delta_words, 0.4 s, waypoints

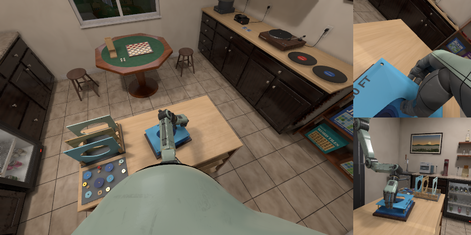R 27 884 570, 2 100 -2, 84 -1 54, 48, tips 19 20 149, 31 88 150, 8 87 149, -14 52 67. Base. Camera 972, 0 81 59, 100 0 0

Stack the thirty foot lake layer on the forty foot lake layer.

R down 2 tipaway 0 close 15t502531493i498484496m499487496r500500500 B500500500
